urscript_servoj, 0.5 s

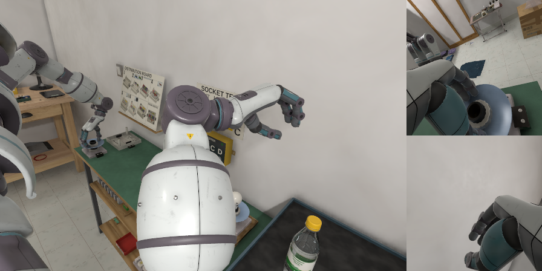R joints 53 66 -4 137 19 -82 54, 648 -432 562, 72 -25 -65, 61 -23 76, 25, tips 21 35 153, 30 80 155, 6 81 155. L joints -36 116 7 77 -45 81 12, 453 697 74, 0 0 -100, 88 48 0, 69, tips 19 -13 153, 34 -102 154, 9 -102 154. Torso joints 498. Base. Camera 190 -689 772, 57 69 -45, 78 -62 4
servoj([0.9295, 1.1586, -0.0768, 2.3835, 0.3252, -1.4231, 0.9490]) # right
rq_move(202) # right
set_thumb([0.021, 0.035, 0.153]) # right
set_index([0.030, 0.080, 0.155]) # right
set_middle([0.006, 0.081, 0.155]) # right
servoj([-0.6340, 2.0267, 0.1156, 1.3522, -0.7875, 1.4203, 0.2095]) # left
rq_move(107) # left
set_thumb([0.019, -0.013, 0.153]) # left
set_index([0.034, -0.102, 0.154]) # left
set_middle([0.009, -0.102, 0.154]) # left
set_torso([0.498])
set_base([0.000, 0.000, 0.0000])

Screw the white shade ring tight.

servoj([0.9275, 1.1604, -0.0730, 2.3853, 0.3270, -1.4234, 0.9499]) # right
rq_move(201) # right
set_thumb([0.022, 0.035, 0.154]) # right
set_index([0.030, 0.081, 0.155]) # right
set_middle([0.006, 0.080, 0.155]) # right
servoj([-0.5641, 1.9878, 0.0897, 1.3388, -0.7068, 1.4365, 0.3498]) # left
rq_move(82) # left
set_thumb([0.018, -0.007, 0.153]) # left
set_index([0.034, -0.105, 0.154]) # left
set_middle([0.009, -0.107, 0.155]) # left
set_base([0.000, 0.000, 0.0002])
